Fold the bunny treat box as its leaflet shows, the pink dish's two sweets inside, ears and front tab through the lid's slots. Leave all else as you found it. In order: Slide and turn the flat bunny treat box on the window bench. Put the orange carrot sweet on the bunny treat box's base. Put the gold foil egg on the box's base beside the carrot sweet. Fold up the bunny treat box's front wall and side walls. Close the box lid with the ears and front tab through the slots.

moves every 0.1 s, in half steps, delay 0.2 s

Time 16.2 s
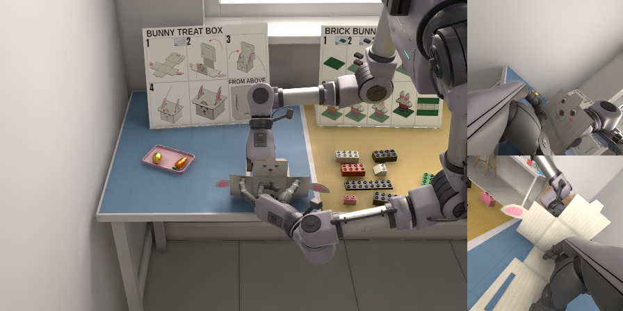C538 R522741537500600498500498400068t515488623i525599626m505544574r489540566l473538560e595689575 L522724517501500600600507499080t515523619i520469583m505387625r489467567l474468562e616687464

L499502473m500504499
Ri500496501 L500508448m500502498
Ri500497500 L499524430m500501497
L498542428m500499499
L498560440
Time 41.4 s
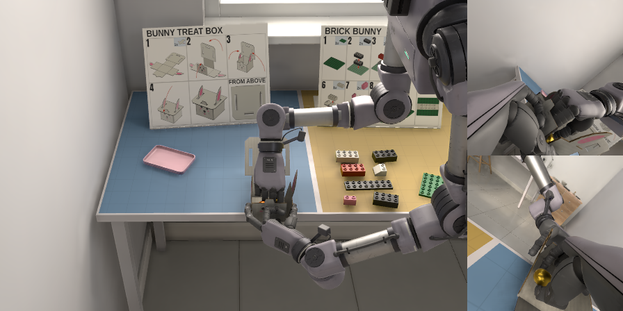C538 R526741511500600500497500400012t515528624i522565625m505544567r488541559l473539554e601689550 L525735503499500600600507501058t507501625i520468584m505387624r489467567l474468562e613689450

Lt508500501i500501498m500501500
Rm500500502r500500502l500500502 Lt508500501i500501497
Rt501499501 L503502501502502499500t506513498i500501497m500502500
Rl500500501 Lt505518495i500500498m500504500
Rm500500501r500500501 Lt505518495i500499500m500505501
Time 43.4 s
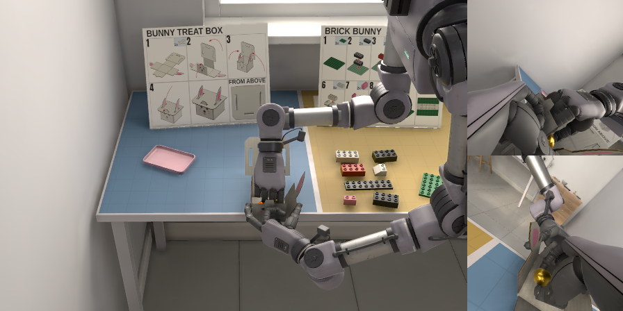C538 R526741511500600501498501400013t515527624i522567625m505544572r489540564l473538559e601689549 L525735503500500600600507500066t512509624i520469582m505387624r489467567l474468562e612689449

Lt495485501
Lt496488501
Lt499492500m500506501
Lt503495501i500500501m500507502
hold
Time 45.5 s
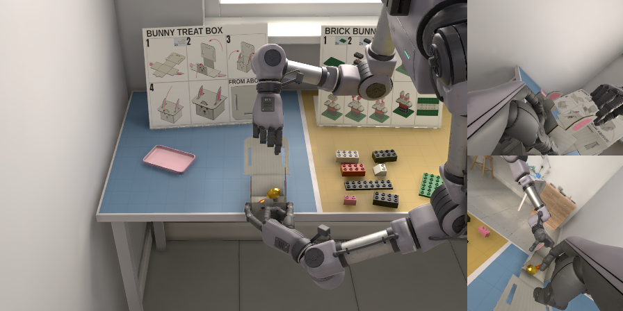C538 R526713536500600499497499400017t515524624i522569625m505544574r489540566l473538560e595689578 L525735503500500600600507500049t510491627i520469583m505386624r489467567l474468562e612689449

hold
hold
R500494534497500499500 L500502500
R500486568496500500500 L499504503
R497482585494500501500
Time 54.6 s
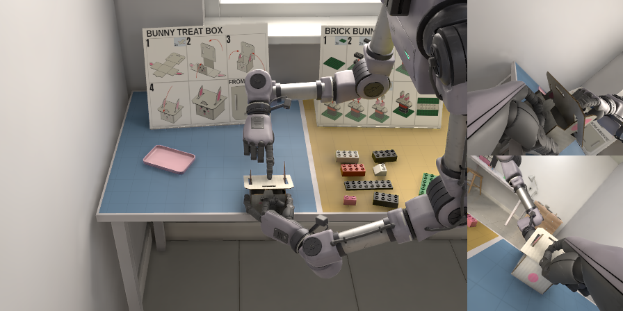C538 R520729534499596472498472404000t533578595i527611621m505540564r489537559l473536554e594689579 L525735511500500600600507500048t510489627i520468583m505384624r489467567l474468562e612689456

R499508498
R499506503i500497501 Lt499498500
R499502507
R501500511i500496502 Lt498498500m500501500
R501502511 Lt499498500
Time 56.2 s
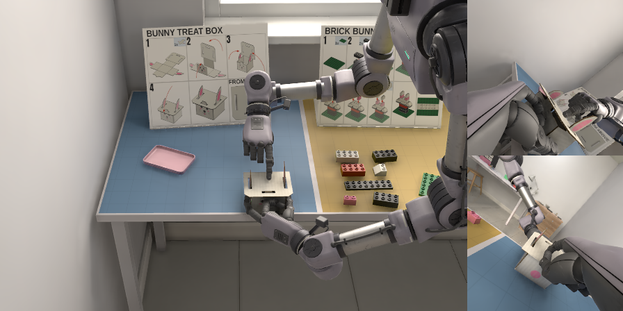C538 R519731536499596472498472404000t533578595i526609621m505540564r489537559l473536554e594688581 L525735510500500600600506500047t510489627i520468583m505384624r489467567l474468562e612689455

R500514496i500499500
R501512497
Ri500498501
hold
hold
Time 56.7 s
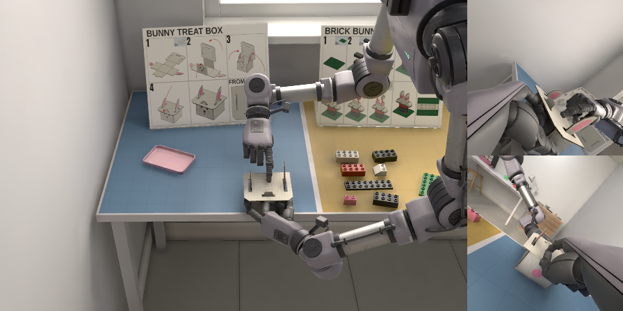C538 R519733535499596471498471404000t533578595i527611620m505540564r489537559l473536554e594688580 L525735510500500600600507500047t510489627i520468583m505384624r489467567l474468562e612689455

Ri500497502 Lt502505500
Ri500496502 Lt502507500
hold
Lt502506499m500499500
Lt502506499m500499500
Ri500496502 Lt502506499m500501500
Lt502503500m500501500
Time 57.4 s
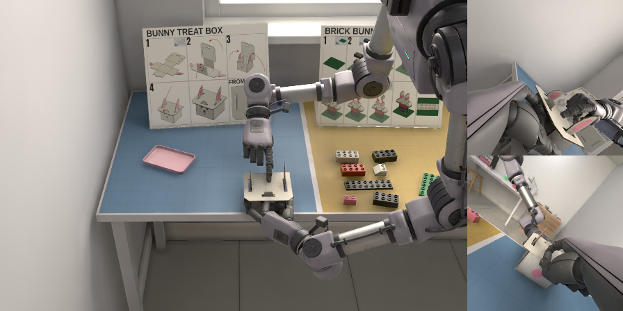C538 R519732535500596471498471404000t533578595i527611621m505540564r489537559l473536554e594688580 L525735510500500600600507500056t512497627i520469583m505384624r489467567l474468562e612689455

Ri500495502 Lt503502500
Ri500496501 Lt502502500
Lt502505499
Ri500496501 Lt502505499
Ri500495502 Lt502504499
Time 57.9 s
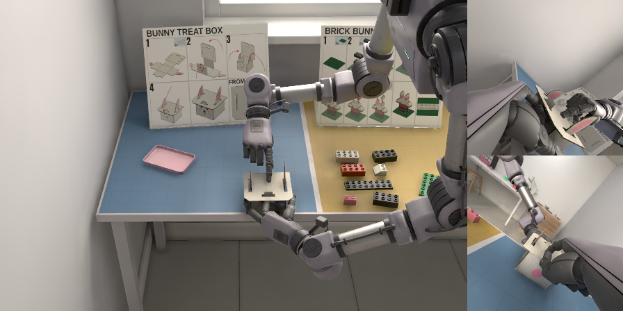C538 R519732535500596470498470404000t533578595i527611621m505540564r489537559l473536554e594688580 L525735510500500600600507500061t515502626i520469583m505384624r489467567l474468562e612689455

R502504499 L499500498t501504499
R502484499 L493500490
R501462502 L486500478
R499444507i500499500 L487500457t499507498
R499434516i500503499 L492500438t499511496
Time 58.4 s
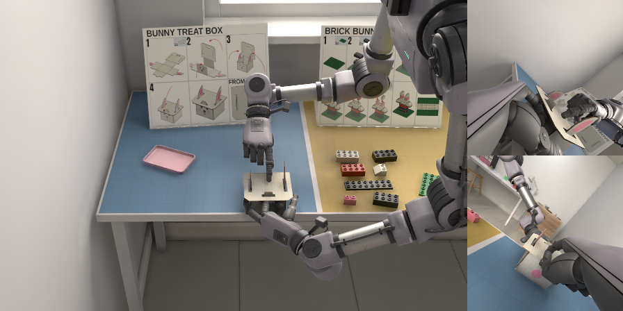C538 R520731535500596471498471404000t533578595i526608622m505540564r489537559l473536554e594688580 L525735510500500600600507500067t517508624i520468583m505384624r489467567l474468562e611689454

R500428530 L497500429t499512495
R500426538 L497500429t499509496
R500436538 L496500441t500506497
R501450531 L498500454
R501474515 L499500473
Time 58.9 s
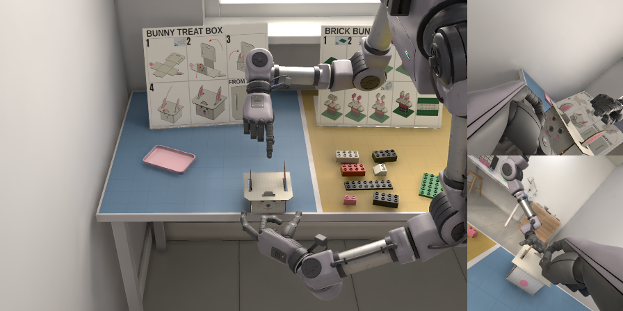C538 R519712542499596472498472404000t533578595i526609622m505540564r489537559l473536554e592685592 L522735492500500600600507500080t516521619i520468583m505384624r489467567l474468562e609688440

R500494504
hold
hold
hold
hold
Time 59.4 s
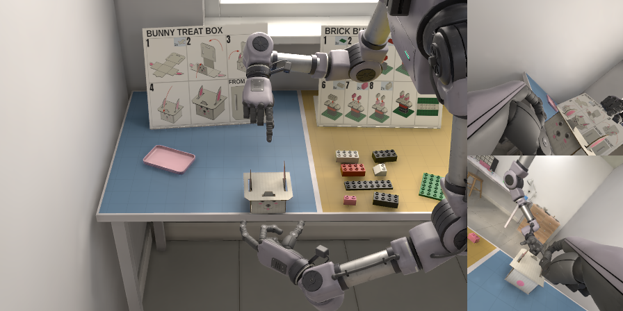C538 R519707545499596472498472404000t533578595i526609622m505540564r489537559l473536554e591684594 L522735488500500600600507500082t516524618i520468583m505384624r489467567l474468562e609688437

hold
hold
hold
hold
hold
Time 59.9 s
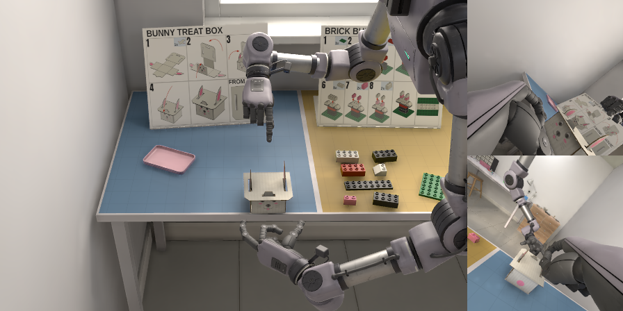C538 R519707545499596472498472404000t533578595i526609622m505540564r489537559l473536554e591684594 L522735488500500600600507500082t516524618i520468583m505384624r489467567l474468562e609688437

done
